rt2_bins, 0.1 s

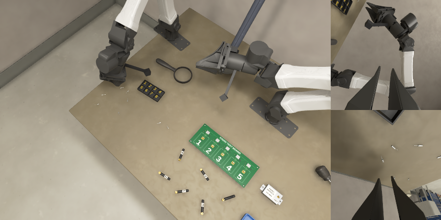R 428 -247 49, 43 -24 -87, 51 86 2, 20. L 207 -5 198, 46 -89 -3, 27 11 95, 20. Camera 608 273 888, -26 -31 -91, -73 69 -3

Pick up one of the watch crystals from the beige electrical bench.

0 128 128 126 128 129 128 198 127 126 129 127 123 124 186
